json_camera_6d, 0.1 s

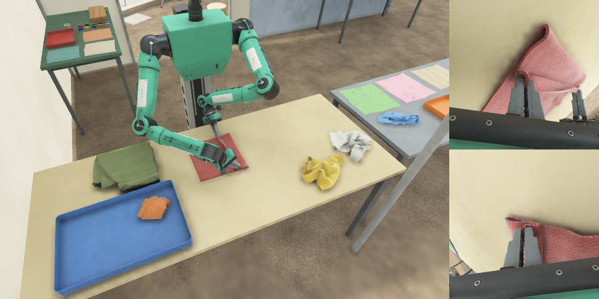R 64 83 1398, 64 34 69, -69 66 31, 4. L -41 -83 1559, 32 93 18, 64 -7 -77, 3. Base. Camera 1870, -2 -70 -72
{"right": {"position": [0.064, 0.083, 1.398], "rotation": [0.351, 0.671, -0.654, -0.688, 0.658, 0.306], "gripper": 0.004}, "left": {"position": [-0.041, -0.083, 1.559], "rotation": [0.704, -0.359, 0.612, 0.635, -0.067, -0.770], "gripper": 0.003}, "base": [0.000, 0.000, 0.000]}

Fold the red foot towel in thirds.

{"right": {"position": [0.066, 0.082, 1.396], "rotation": [0.350, 0.669, -0.656, -0.689, 0.658, 0.304], "gripper": 0.000}, "left": {"position": [-0.040, -0.086, 1.558], "rotation": [0.687, -0.360, 0.631, 0.658, -0.059, -0.751], "gripper": 0.000}, "base": [0.000, 0.000, 0.000]}
